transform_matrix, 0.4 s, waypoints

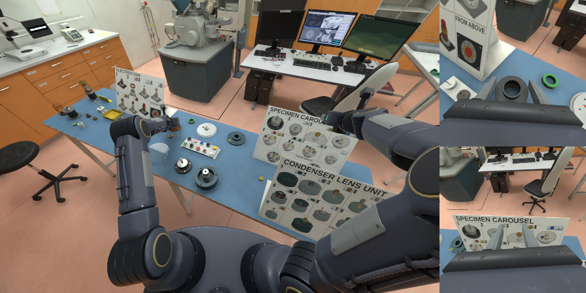R 564 -380 331, 81 -14 -57, -17 -99 0, 40. L 778 401 64, 79 17 -59, 20 -98 0, 70. Base. Camera 50 8 726, 63 7 -77, 11 -99 0
right matrix: 0.563 -0.171 0.808 0.564 -0.100 -0.985 -0.138 -0.380 0.820 -0.003 -0.572 0.331; gripper: 0.040
left matrix: 0.580 0.205 0.788 0.778 0.120 -0.979 0.166 0.401 0.806 -0.002 -0.592 0.064; gripper: 0.070
base: 0.000 0.000 0.000

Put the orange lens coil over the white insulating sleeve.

right matrix: 0.563 -0.171 0.808 0.564 -0.101 -0.985 -0.138 -0.380 0.820 -0.004 -0.572 0.331
left matrix: 0.578 0.205 0.790 0.778 0.120 -0.979 0.167 0.400 0.807 -0.002 -0.590 0.044
